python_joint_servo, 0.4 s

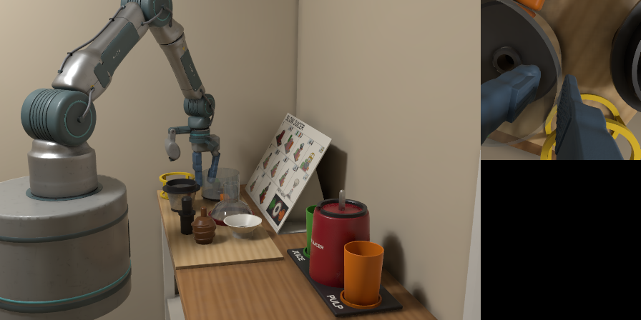R joints -30 48 99 -1 33 -51, 522 279 70, 0 -1 -100, -99 15 0, 22. Torso joints 326. Camera -261 -1336 610, 48 84 -25, 87 -50 0
arm.servo_j([-0.519, 0.835, 1.735, -0.010, 0.574, -0.896])
arm.gripper.move(0.022)
torso.move(0.326)

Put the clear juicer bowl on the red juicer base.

arm.servo_j([-0.517, 0.837, 1.733, -0.010, 0.573, -0.898])
arm.gripper.move(0.000)
